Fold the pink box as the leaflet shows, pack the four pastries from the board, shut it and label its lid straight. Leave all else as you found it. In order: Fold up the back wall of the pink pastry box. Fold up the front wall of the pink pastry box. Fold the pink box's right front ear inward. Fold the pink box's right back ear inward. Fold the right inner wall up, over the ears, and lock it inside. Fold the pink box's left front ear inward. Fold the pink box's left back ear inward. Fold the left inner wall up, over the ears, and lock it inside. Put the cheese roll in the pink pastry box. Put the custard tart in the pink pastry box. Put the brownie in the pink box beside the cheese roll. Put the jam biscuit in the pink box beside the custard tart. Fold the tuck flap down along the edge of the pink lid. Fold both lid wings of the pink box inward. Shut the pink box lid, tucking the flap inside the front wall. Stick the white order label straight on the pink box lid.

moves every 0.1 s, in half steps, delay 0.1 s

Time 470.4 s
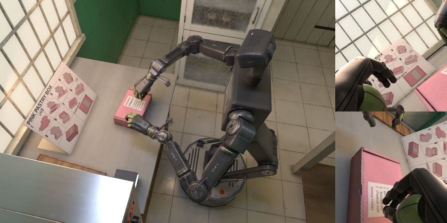C556 R480787481485599504425491434012t514533624i522560626m504559626r487559622l471563611e561746552 L467780430440570537560571463040t515481624i524425625m506426625r490460566l478461559e550772337

R538476598484506514500i499510499r500512499l501510499
R538478593484506514500
R538478593481504515500
R536478588484504514500r500501500e590482543
R522486554491504509500e553482524
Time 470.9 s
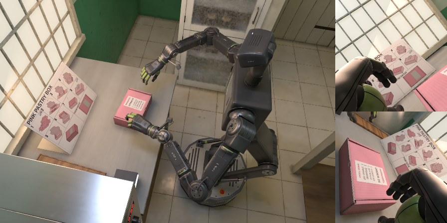C556 R489781507470595489425469441040t515519625i521574625m504574625r487575621l472577609e588744569 L467780430440571537560571463040t515481624i524425625m506426625r490460566l478461559e550772337

R507494517
hold
hold
hold
R503498499
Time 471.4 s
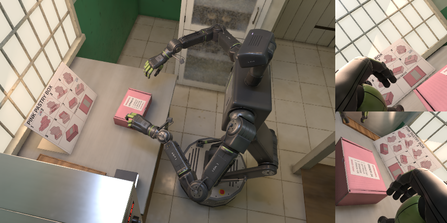C556 R491780511468594487425466443040t515519625i521574625m504574625r488575621l472577609e590743570 L467780430440571537560571463040t515481624i524425625m506426625r490460566l478461559e549772337

R504498497 L504498500
L504498500
hold
hold
R503498499
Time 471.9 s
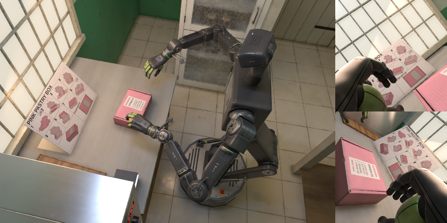C556 R491780511468594487425466443040t515519625i521574625m504574625r488575621l472577609e590743570 L467780431440571537560571463040t515481624i524425625m506426625r490460566l478461559e549772338

hold
R503498499
hold
hold
hold
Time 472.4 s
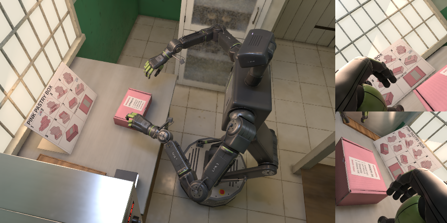C556 R491780511468594487425466443040t515519625i521574625m504574625r488575621l472577609e590743570 L467780431440571537560571463040t515481624i524425625m506426625r490460566l478461559e549772338

done
